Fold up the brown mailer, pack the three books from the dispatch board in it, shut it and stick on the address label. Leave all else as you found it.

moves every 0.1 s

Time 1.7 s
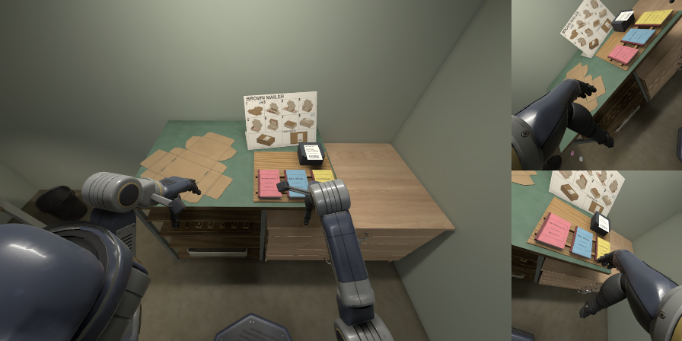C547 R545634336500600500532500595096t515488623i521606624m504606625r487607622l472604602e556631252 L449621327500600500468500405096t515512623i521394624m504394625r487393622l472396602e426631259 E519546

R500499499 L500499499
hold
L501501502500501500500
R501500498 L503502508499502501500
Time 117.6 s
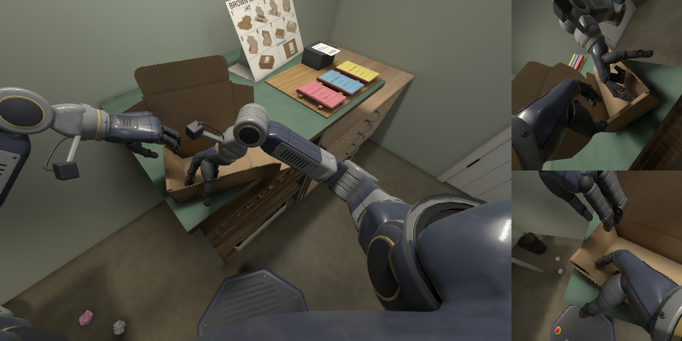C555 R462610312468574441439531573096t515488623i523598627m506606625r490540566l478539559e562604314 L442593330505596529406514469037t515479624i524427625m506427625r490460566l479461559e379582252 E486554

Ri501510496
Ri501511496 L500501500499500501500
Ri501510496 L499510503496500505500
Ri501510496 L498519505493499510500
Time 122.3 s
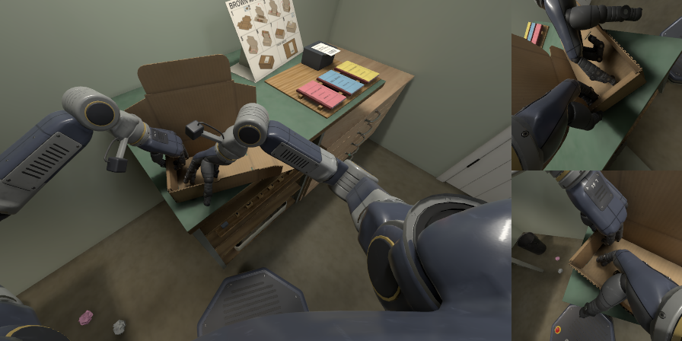C555 R462610312468574441439532573096t515488623i524606624m506605625r490540566l478539559e562604314 L439612333471595509409476467005t515459622i523439624m505440623r490458556l478458551e382573264 E486554

R507490498
R514470500498499498500m496502501e503481513
R513467503503495499500m501500500
R508480504508490500500m504499499
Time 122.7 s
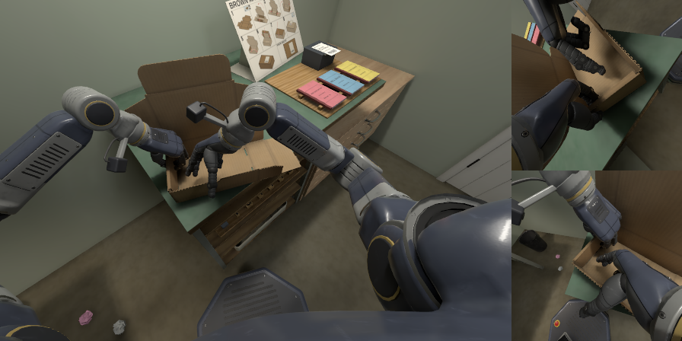C555 R467600312473577442436531570096t515488623i524606624m503607626r490540566l478539559e563598318 L439611333471595509409476467005t515459622i523439624m505440623r490458556l478458551e382573264 E486554

R504490504511487500500
R503495505512486500500
R502496505512486500500
R502497504513486500500
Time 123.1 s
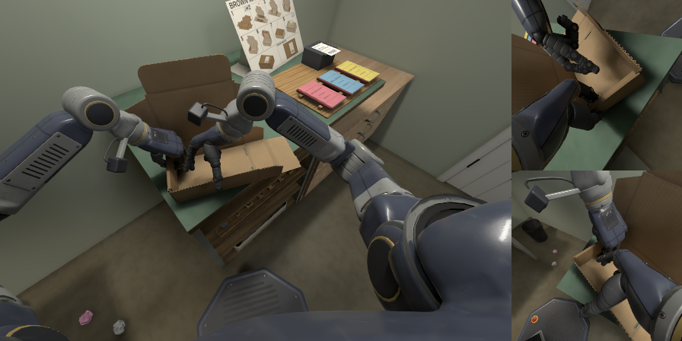C555 R468598315484586452422519560096t515488623i524606624m506606625r490540566l478539559e562593321 L439612333471595509409476467005t515459622i523439624m505439623r490458556l478458551e382573264 E486554

R502497504513486500500
R503497504513486500500
R503496504513486501500
R503496504513486501500
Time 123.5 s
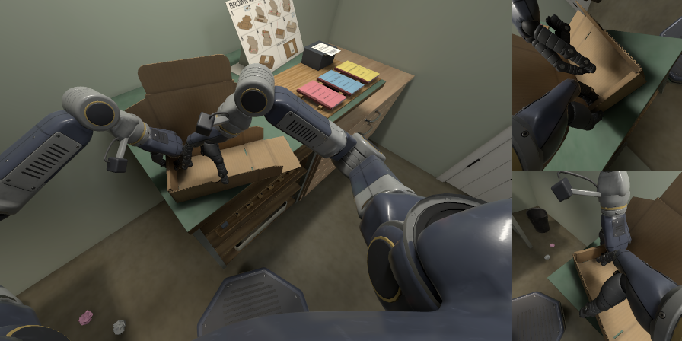C555 R470597318492594468411508544096t515488623i524606624m506606625r490540566l478539559e562590323 L439612333471595509409476467005t515459622i523439624m505439623r490458556l478458551e382573264 E486554

R503497504513486500500e502491504
R502497503513486500500e502490504
R502498503512486500500
R503499503512486500500
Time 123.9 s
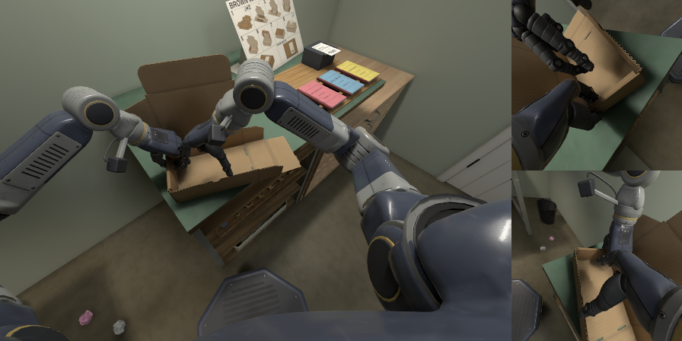C555 R470596320497599483404502528096t515488623i524606624m506606625r490540566l478539559e563586324 L439611333471595509409476467005t515459622i523439624m505439623r490458556l478458551e382573264 E486554

R502501504512485501500
R501502504512485501500
R500504504511485502500
R500505503511485502500
